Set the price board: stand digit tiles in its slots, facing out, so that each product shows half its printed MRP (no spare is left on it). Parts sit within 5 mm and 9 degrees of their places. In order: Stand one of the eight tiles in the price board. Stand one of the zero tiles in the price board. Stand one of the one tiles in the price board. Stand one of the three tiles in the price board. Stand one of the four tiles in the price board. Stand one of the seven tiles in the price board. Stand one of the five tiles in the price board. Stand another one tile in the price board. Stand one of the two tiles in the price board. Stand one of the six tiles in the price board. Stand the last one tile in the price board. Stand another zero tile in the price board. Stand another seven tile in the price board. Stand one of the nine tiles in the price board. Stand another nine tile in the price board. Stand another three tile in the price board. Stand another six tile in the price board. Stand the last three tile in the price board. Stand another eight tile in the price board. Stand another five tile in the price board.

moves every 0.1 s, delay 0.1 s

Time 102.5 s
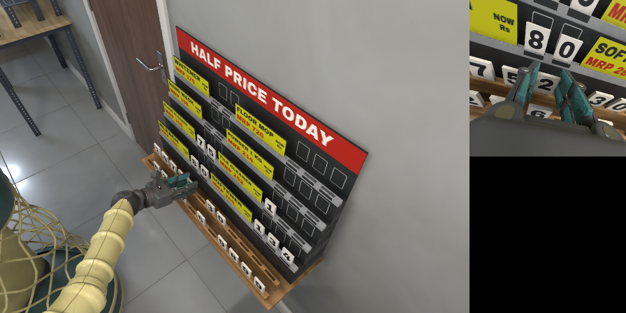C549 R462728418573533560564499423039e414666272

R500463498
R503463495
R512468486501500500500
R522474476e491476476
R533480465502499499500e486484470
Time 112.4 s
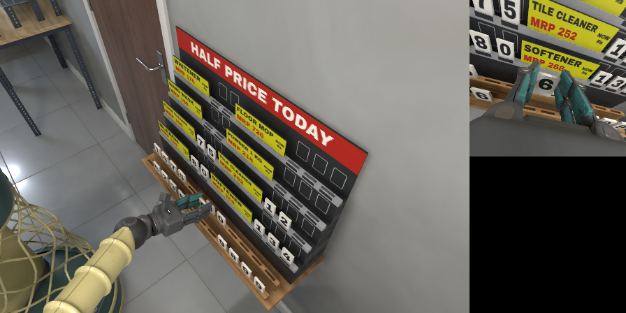C549 R478712384573532561564500423039e403645247

R544481466504500498500
R547481464504500498500
R547482464504500497500
R547483463505500497500
R546483463505501497500
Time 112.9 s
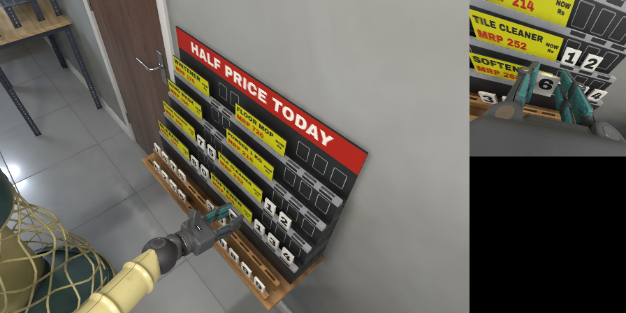C549 R502702366574526563564502423039e396646238

R546482463505501497500
R545483466504500498500
R544484469503500498500
R540487476502501498500
R536490483
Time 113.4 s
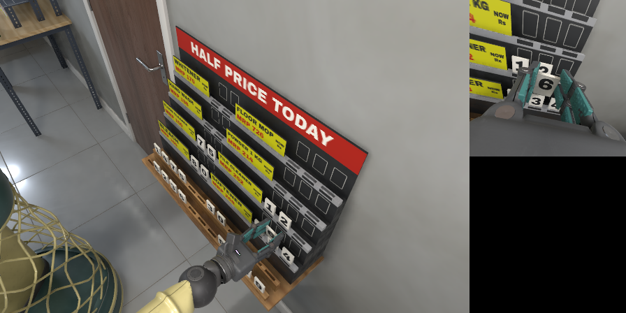C549 R527693347574519564564506424039e394656236

R531494496501501499500
R527497505
R520500511
R514502511
R508502508
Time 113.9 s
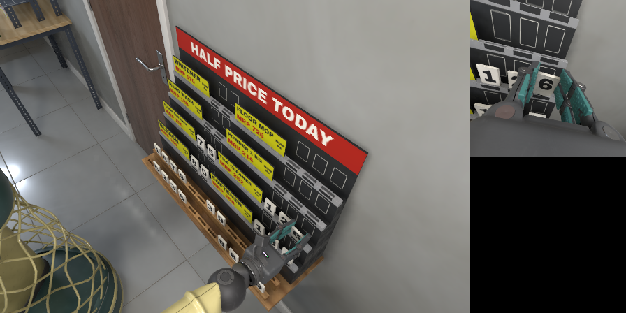C549 R541691347575517564564506423039e399661245

R504500505
hold
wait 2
R500500500
hold
hold
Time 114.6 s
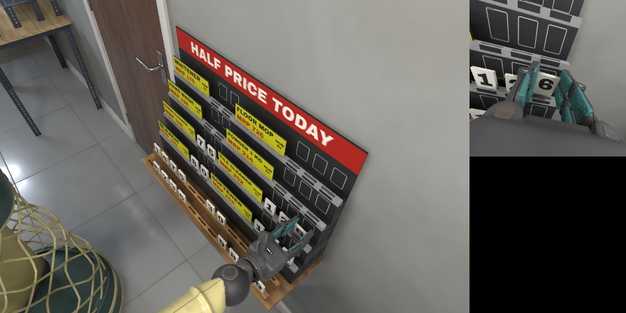C549 R543692349575517564564506423039e401661248

hold
R500501500
R500503500
R499504499501500500500
R499503498
R499502498500500500500
R500503500497500501500
